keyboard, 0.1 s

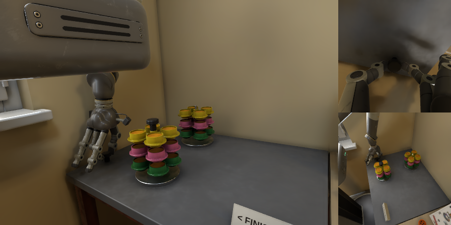R -256 285 693, -13 99 6, -40 0 -92, 30, tips 0 -28 176, 30 114 166, 0 25 177, -30 111 168. Camera 324, -2 22 98, 100 8 0

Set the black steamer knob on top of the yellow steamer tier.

> d4 r14 w1 e1 x15 index 0 -2 1
